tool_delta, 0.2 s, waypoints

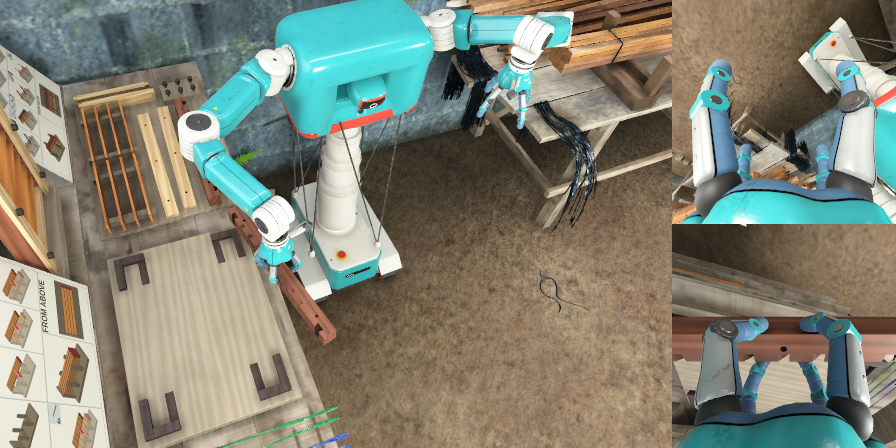R -76 1128 677, 2 100 1, -16 1 -99, 48, tips 0 -31 122, 31 0 123, 0 30 122, -30 0 122. L 492 910 1054, 0 100 0, -91 0 -41, 126, tips 0 73 123, 73 0 123, 0 -73 123, -73 0 123. Base. Camera 1253, 5 81 58, 100 -6 0

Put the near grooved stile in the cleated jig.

R462542497500500517485t500515494i478496491m503480492r520496492 L500500500 B500500500
